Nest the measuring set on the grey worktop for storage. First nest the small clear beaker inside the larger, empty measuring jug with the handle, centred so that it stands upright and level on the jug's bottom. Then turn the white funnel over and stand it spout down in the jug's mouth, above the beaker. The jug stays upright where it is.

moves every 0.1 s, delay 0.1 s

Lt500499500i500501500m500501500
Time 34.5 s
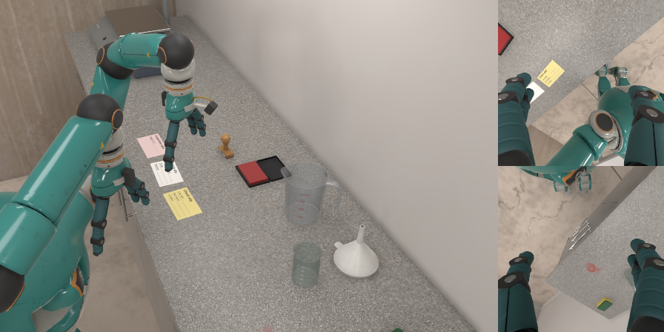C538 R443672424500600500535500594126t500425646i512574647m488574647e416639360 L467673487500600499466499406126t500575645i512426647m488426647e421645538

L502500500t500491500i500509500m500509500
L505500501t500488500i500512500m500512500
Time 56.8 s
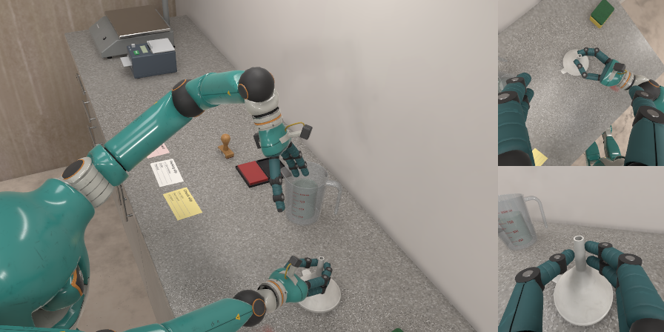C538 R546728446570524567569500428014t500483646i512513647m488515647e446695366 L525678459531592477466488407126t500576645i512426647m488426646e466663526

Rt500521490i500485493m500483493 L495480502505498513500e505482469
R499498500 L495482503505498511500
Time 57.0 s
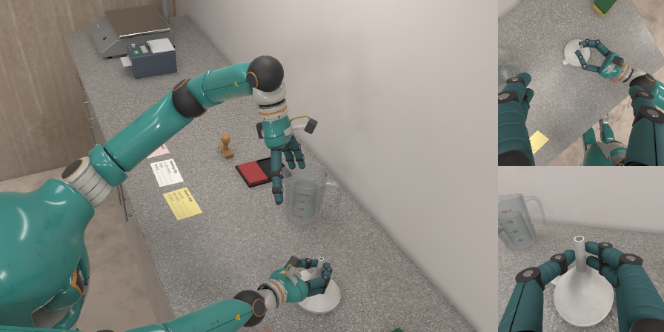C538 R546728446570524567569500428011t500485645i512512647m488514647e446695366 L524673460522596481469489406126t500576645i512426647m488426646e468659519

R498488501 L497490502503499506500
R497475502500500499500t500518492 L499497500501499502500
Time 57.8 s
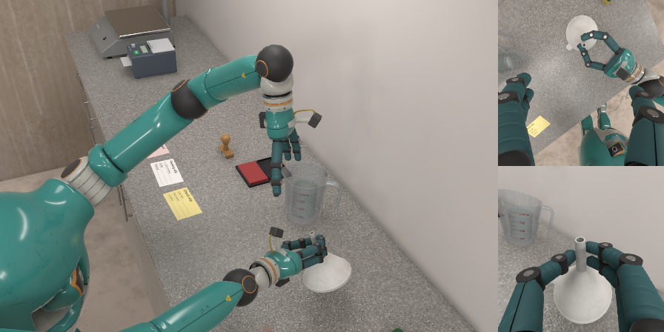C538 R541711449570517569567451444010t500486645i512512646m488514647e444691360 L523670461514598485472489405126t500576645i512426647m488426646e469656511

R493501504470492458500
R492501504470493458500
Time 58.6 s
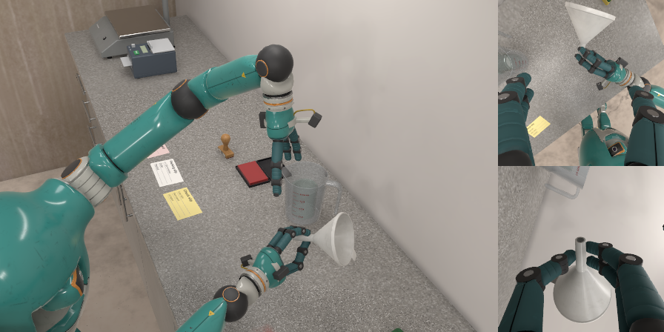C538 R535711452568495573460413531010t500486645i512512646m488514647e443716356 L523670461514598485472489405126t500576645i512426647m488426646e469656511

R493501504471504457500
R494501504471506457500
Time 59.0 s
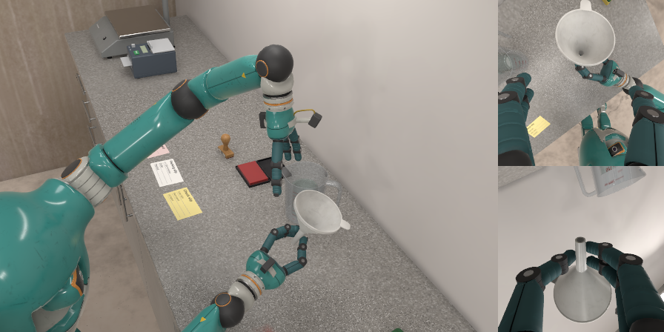C538 R532712454566484574425474561010t500486645i512512646m488514647e441728359 L523670461514598485472489405126t500576645i512426647m488426646e469656511

R496502502481506470500
R497500501488505480500e492522514
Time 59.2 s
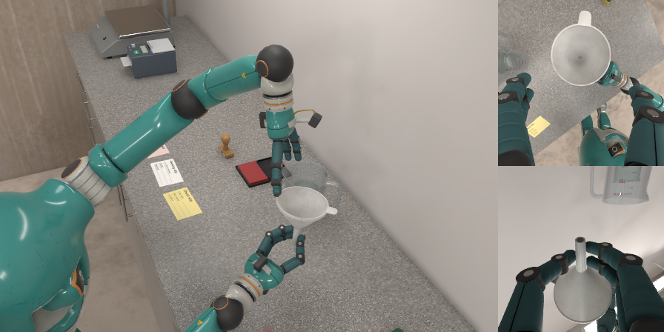C538 R531712454564479574425506566010t500486645i512512646m488514647e438736362 L523670461514598485472489405126t500576645i512426647m488426646e469656511

R499501500494503490500
Rm500483492
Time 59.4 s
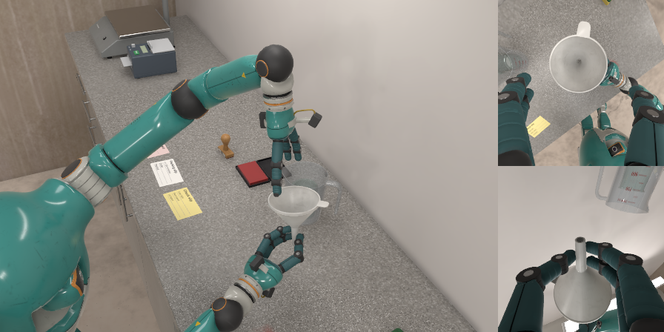C538 R530712455564477574429520567010t500486645i512512646m488514647e437740365 L523670461514598485472489405126t500576645i512426647m488426646e469656511

hold
hold
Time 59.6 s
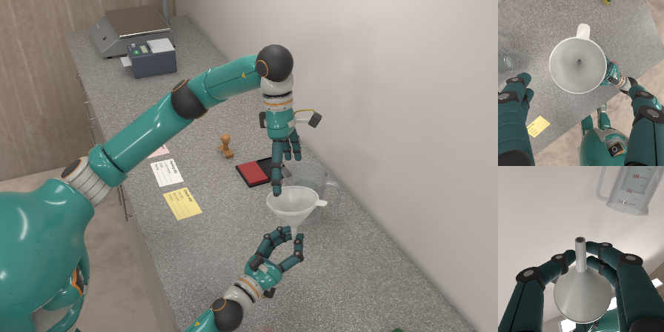C538 R530712455563477574429521567010t500486645i512512646m488514647e436741366 L523670461514598485472489405126t500576645i512426647m488426646e469656511

L504508499500501501500
L507516499500501502500
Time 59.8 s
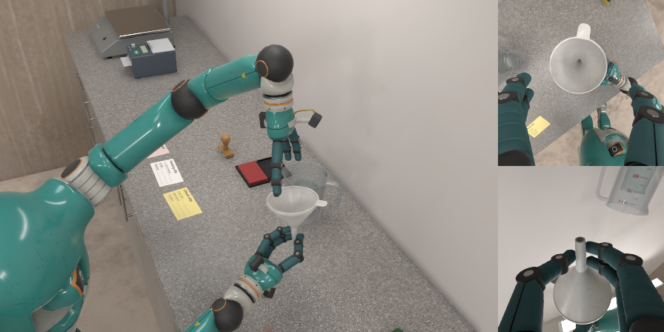C538 R530712455563477574429521567010t500486645i512512646m488514647e436741366 L523670461514598485472489405126t500576645i512426647m488426646e469656511

L510523499499500503500
L510526498499500504500
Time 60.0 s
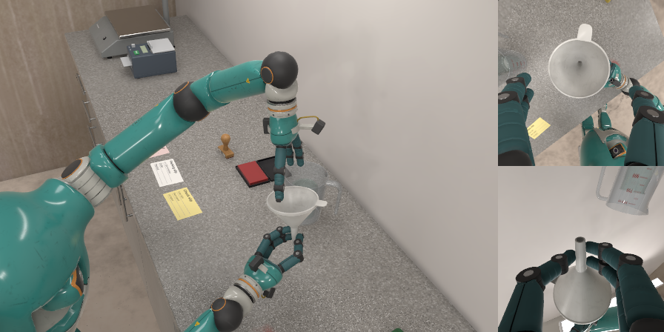C538 R530712455563477574429521567010t500486645i512512646m488514647e436741366 L525674460512598485471489405126t500576645i512426647m488426646e470657511

L507524498499501503500
L504519497
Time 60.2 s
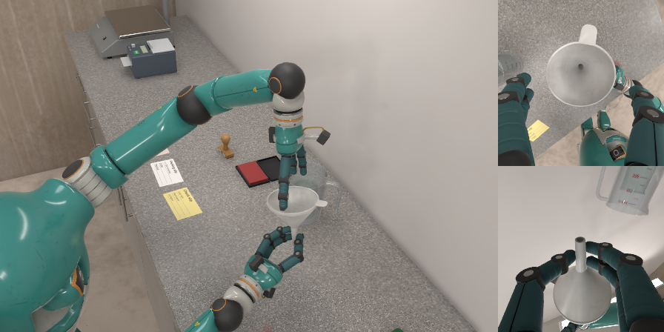C538 R530712455563477574429521567010t500486645i512512646m488514647e436741366 L527680460509598484472487405126t500576645i512426647m488426646e471660512

L502515498
L501513498
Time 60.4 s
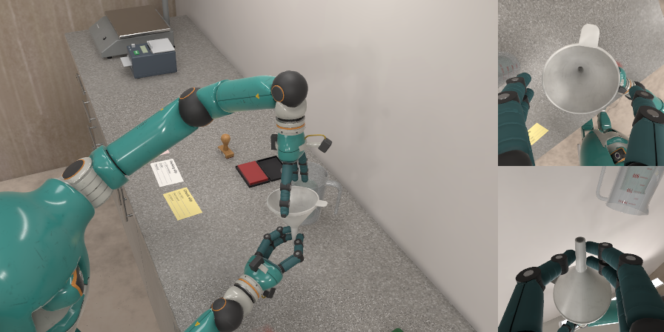C538 R530712455563477574429521567010t500486645i512512646m488514647e436741366 L527684459508598483471487405126t500576645i512426647m488426646e472662513

L501508499
hold
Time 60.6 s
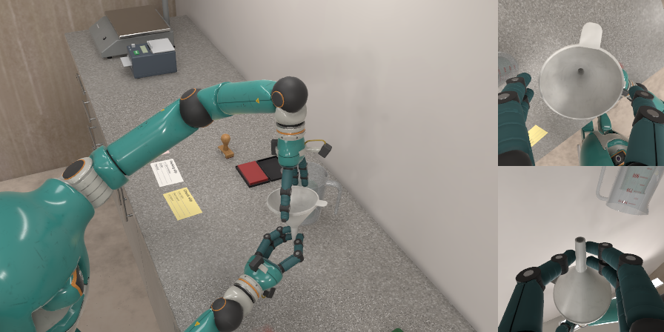C538 R530712455563477574429521567010t500486645i512512646m488514647e436741366 L528687459509598483471487405126t500576645i512426647m488426646e472663514

hold
Lt500495500i500504500m500505500
Lt500494500i500505500m500506500
Lt500495500i500504500m500505500
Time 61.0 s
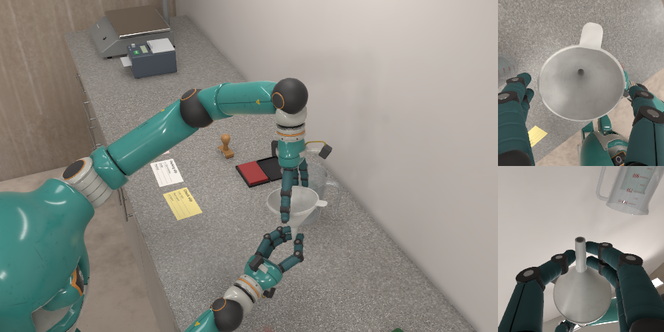C538 R530712455563477574429521567010t500486645i512512646m488514647e436741366 L528687459509598483471486405126t500573645i512428647m488429647e472663514

Lt500496500i500504500m500505500
Lt500496500i500504500m500505500
Li500504500m500505500
Lt500497500i500504500m500505500
Lt500497500i500504499m500505500
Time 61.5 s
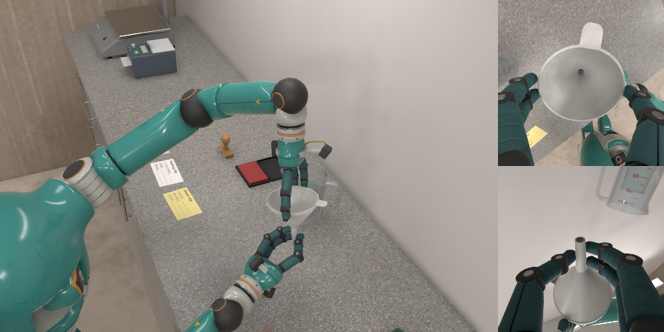C538 R530712455563477574429521567010t500486645i512512646m488514647e436741366 L528687459509598483471486405113t500566645i512435647m488437647e472663514

Lt500497500i500503499m500505500
Lt500502500i500504500m500499500
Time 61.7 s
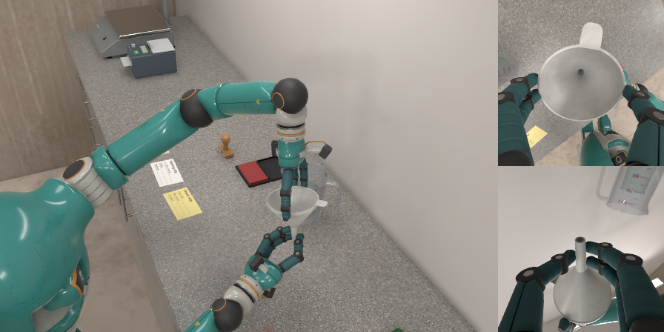C538 R530712455563477574429521567010t500486645i512512646m488514647e436741366 L528687459509598483471486405109t500565645i512438647m488439647e472663514

Li500505500m500499500
Lt500497501i500502501m500503501
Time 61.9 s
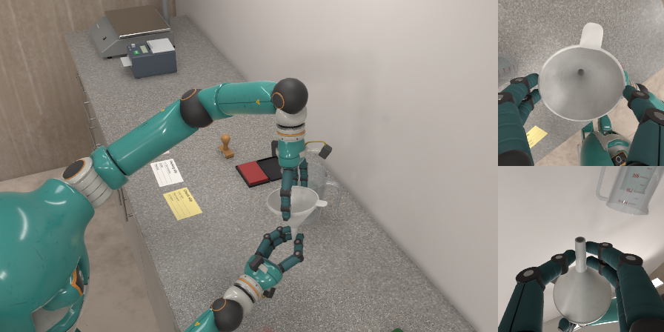C538 R530712455563477574429521567010t500486645i512512646m488514647e436741366 L528687459509598483471486405110t500566645i512439646m488439646e472663514

Lt500490502i500506501m500508501
Lt500484502i500510501m500511501
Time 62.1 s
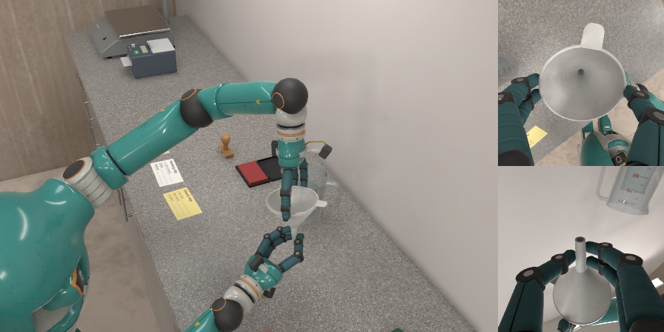C538 R530712455563477574429521567010t500486645i512512646m488514647e436741366 L528687459509598483471486405109t500566645i512440647m488440647e472663514

Lt500484502i500513501m500512501
Lt500484502m500512501
Lm500513501
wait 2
Rt500509497i500492497m500491497
Rt500501500i500499500m500499500
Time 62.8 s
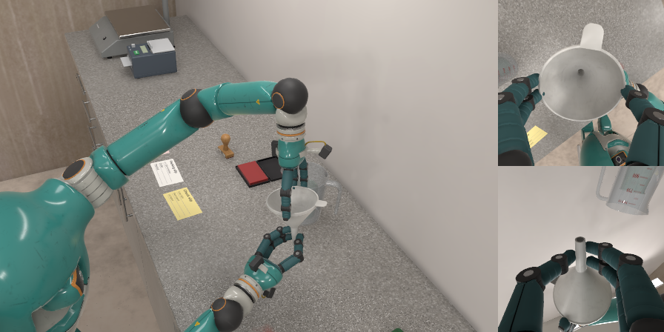C538 R530712455563477574429521567010t500486645i512512646m488514647e436741366 L528687459509598483471486405106t500564646i512441647m488441647e472663514

Rt500499500i500502500m500502500
Rt500498500i500503500m500503500
Rt500497499i500503499m500503499
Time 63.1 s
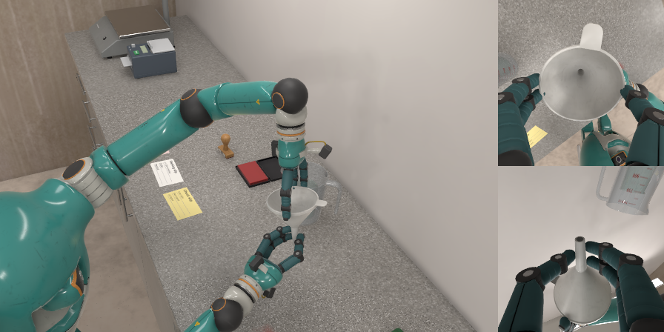C538 R530712455564477574429521567013t500484646i512513647m488515647e436741366 L528687459509598483471486405104t500563646i512441647m488442647e472663514

Rt500495500i500506500m500505500
Rt500496500i500505500m500504500
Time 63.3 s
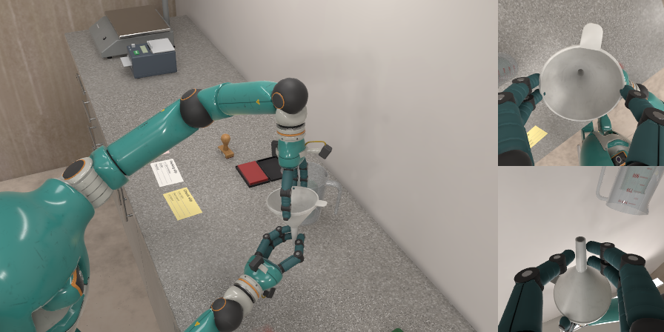C538 R530712455563477574429521567016t500483645i512515647m488517647e436741366 L528687459509598483471486405104t500563646i512442647m488442647e472663514

Rm500502500
R496501496t500493500i500508500m500507500
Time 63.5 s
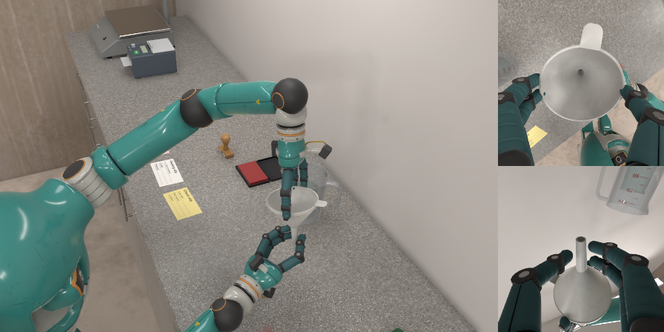C538 R530712455563477574429521567022t500480645i512519647m488520647e436741366 L528687459509598483471486405104t500563646i512442647m488442647e472663514

R490503489t500489500i500511500m500510500
R482504478 L501498506500498500500
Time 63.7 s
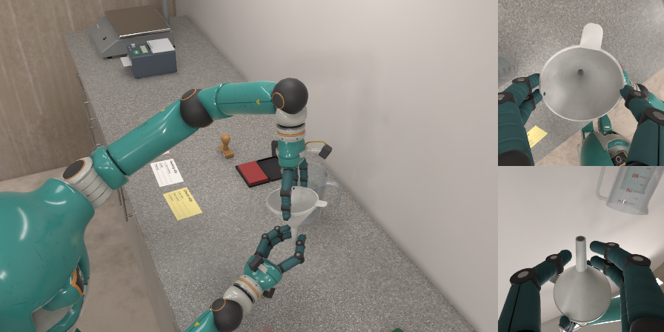C538 R530712454564477574429521567026t500478645i512521647m488521647e436741364 L528687459509598483471486405104t500563646i512442647m488442647e472663514

R474503468 L503495517501494501500
R469499461 L506491531502489502500
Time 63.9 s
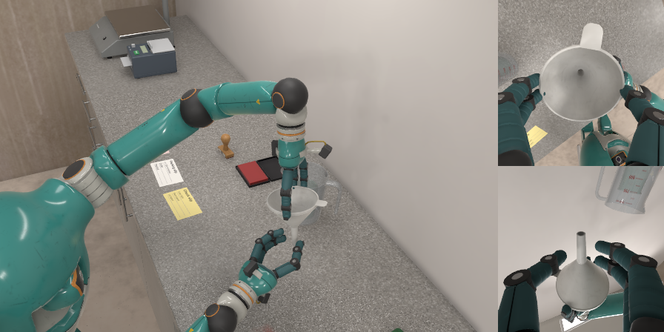C538 R526713450564477574429521568041t500470645i512528647m488528647e435741357 L528687460509598483472486405104t500563646i512442647m488442647e472663514

R468494458500499500500 L509489543503485503500
R469490458 L511490552503483503500
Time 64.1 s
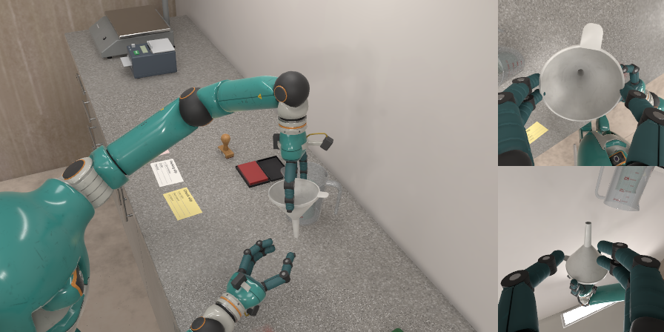C538 R520713441564477573429520568044t500468645i512530647m488530647e431739345 L529685466508599486480487403104t500563646i512442647m488442647e471663515

R470489459 L511493554504482503500e493495506
R475491466 L511496555504481502500
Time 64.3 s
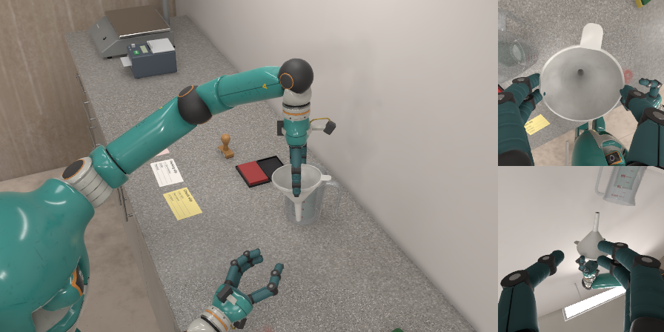C538 R513712432564477574429520568045t500468645i512530647m488530647e427736333 L532683478508599489493489401104t500563646i512442647m488442647e470662517

R482493476 L511497554504481501500
R490496486 L512499554504482502500
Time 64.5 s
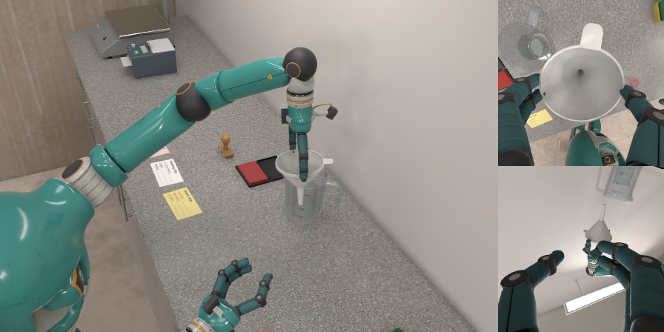C538 R507710424564477574429520568045t500468645i512530647m488530647e421734325 L534681490508599492507492401104t500563646i512442647m488442647e469661518

R496498495 L513499553504482501500
R499499499 L510499545504484501500
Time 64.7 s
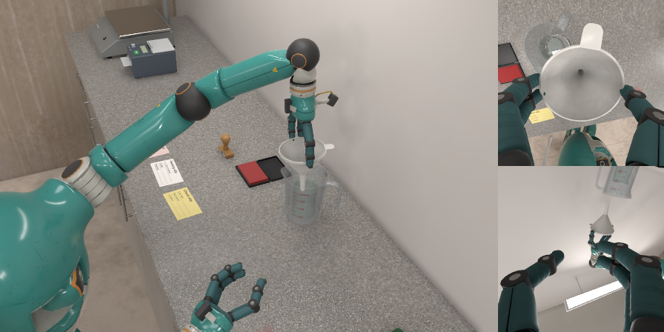C538 R505709420564477574429520567045t500468645i512530647m488530647e418733322 L537681502507600496521494402104t500563646i512442647m488442647e469661518

L507499533503489500500
L505499520502493500500
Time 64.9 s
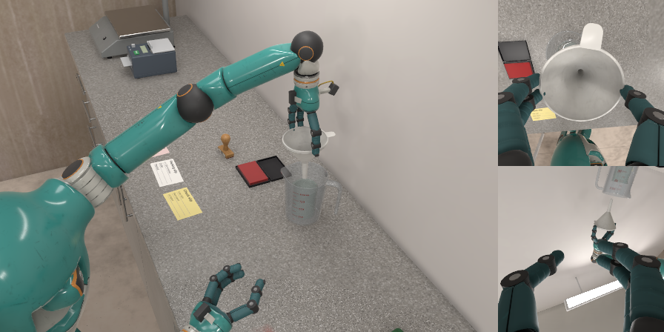C538 R504708420563477574429520567045t500468645i512530647m488530647e418734322 L539681513506600499534497406104t500563646i512442647m488442647e471661514

L503500508
L501500501
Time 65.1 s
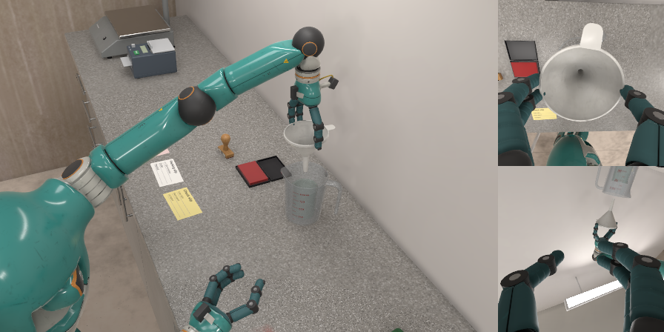C538 R504708420563477574429521567045t500468645i512530647m488530647e418734322 L540681518506600500539498408104t500563646i512442647m488442647e472660510

L500500500501500499500
L500499500501500499500
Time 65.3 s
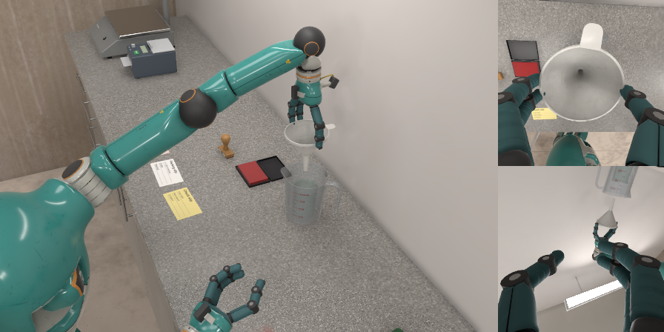C538 R504708420563477574429520567045t500468645i512530647m488530647e418734322 L540681518506600501539498408104t500563646i512442647m488442647e472660508

hold
L501505500500500501500
